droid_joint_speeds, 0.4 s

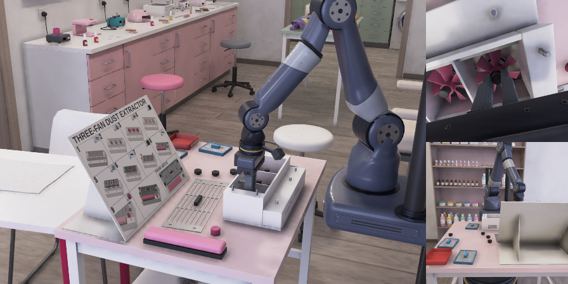R joints -31 32 108 0 40 31, 369 187 66, 0 -1 -100, 0 100 -1, 15. Torso joints 505. Base. Camera -3 1469 718, 33 -87 -35, -93 -36 2

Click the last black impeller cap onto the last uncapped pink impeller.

[0.00, 0.00, 0.00, 0.00, 0.00, 0.01, 0.75, 0.000, 0.000, 0.000, 0.000]
